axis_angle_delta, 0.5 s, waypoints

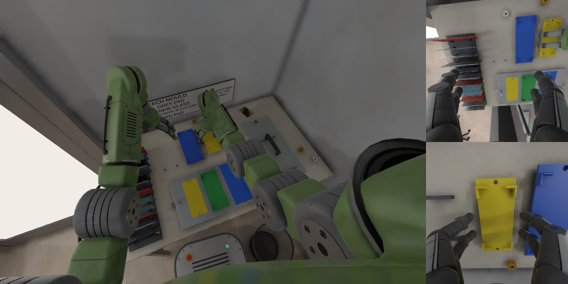R 613 -138 29, 0 0 -100, -11 99 0, 80, tips 18 -48 147, 18 48 147, -18 48 147, -18 -48 147. L 521 95 248, 0 0 -100, 0 -100 0, 126, tips 18 74 147, 18 -74 147, -18 -74 147, -18 74 147. Base. Head -15 58. Camera 101 -18 820, 51 -14 -85, -26 -97 0

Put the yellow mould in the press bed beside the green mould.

right position: -0.1 0.0 -1.6; rotation: 0.00 0.09 -1.00 0.5; gripper: 8.1; thumb: 0.0 0.0 0.0; index: 0.0 0.0 0.0; middle: 0.0 0.0 0.0; ring: 0.0 -0.1 0.0
left position: 0.1 0.0 0.0
base: 0.0 0.0 0.0
